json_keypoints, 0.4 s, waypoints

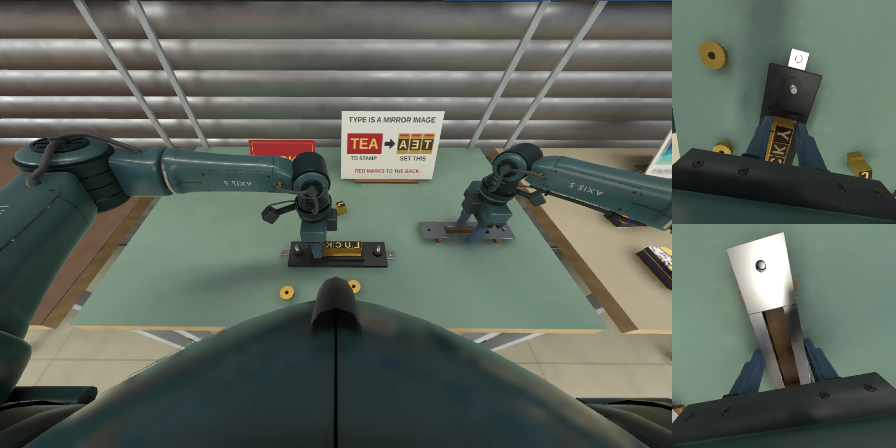R 470 -345 21, 1 1 -100, -100 0 -1, 54. L 404 42 40, 0 0 -100, 100 -1 0, 32. Base. Head 0 51. Camera 106 0 486, 63 0 -77, 0 -100 0
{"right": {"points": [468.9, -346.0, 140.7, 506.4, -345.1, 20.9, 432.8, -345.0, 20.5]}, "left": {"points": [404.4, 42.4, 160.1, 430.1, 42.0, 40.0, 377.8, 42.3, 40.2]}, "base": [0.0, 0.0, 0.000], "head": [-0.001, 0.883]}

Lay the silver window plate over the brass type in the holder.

{"right": {"points": [468.5, -342.6, 163.9, 501.1, -341.7, 44.1, 437.5, -341.6, 43.7]}, "left": {"points": [403.9, 44.2, 183.0, 429.6, 44.4, 62.9, 377.2, 43.6, 63.1]}, "base": [-0.2, 0.0, 0.000]}
